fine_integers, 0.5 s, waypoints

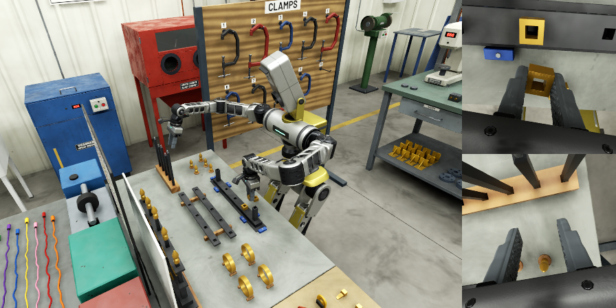R 514 -469 187, 34 -1 -94, -1 -100 0, 40. L 326 49 73, 0 1 -100, -19 -98 -1, 26. Base. Camera 955 956 1019, -43 -73 -53, -85 53 -4
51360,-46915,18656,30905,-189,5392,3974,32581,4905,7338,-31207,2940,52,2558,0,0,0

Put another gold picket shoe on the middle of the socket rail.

51336,-46911,18652,30912,-186,5398,3974,36651,-3008,6765,-31451,341,-38,40,-16,0,1
